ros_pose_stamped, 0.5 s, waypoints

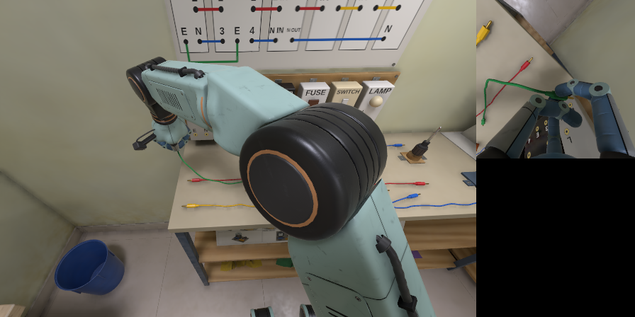R 526 373 129, 26 8 -96, 92 29 28, 18, tips 0 28 102, 11 1 132, -11 2 132. Base. Camera 75 206 535, 70 -4 -72, -6 -100 0
pose: {position: {x: 0.5257, y: 0.3729, z: 0.1285}, orientation: {x: 0.585, y: 0.799, z: 0.112, w: 0.082}}
gripper: {position: 0.0181}
thumb: {thumb_x: 0.0000, thumb_y: 0.0284, thumb_z: 0.1020}
index: {index_x: 0.0111, index_y: 0.0015, index_z: 0.1320}
middle: {middle_x: -0.0114, middle_y: 0.0023, middle_z: 0.1319}
base: {forward: 0.0000, left: 0.0000, turn_left: 0.000}

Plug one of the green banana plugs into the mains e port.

pose: {position: {x: 0.5875, y: 0.3362, z: 0.0699}, orientation: {x: 0.696, y: 0.705, z: 0.096, w: 0.091}}
gripper: {position: 0.0036}
thumb: {thumb_x: 0.0000, thumb_y: 0.0283, thumb_z: 0.1021}
index: {index_x: -0.0008, index_y: 0.0012, index_z: 0.1253}
middle: {middle_x: 0.0003, middle_y: 0.0012, middle_z: 0.1252}
base: {forward: 0.0000, left: 0.0001, turn_left: 0.000}
